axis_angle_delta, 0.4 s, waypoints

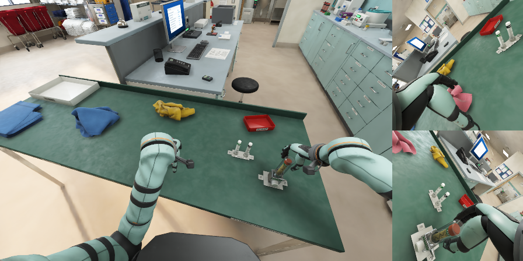R 414 -317 164, -1 0 -100, 98 21 -1, 40, tips 13 12 105, 18 65 105, 3 66 105. L 392 99 180, 0 0 -100, -100 0 0, 81, tips 13 10 103, 18 -89 104, 3 -89 105. Base. Camera 97 4 641, 69 5 -72, 7 -100 0

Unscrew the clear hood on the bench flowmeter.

right position: 0.2 0.0 0.1; rotation: -0.01 -0.02 -1.00 39.7; gripper: 2.8; thumb: 0.0 0.8 0.0; index: 0.0 -0.3 0.0; middle: 0.0 -0.7 0.0
left position: 0.0 0.0 0.0
base: 0.0 0.0 0.0
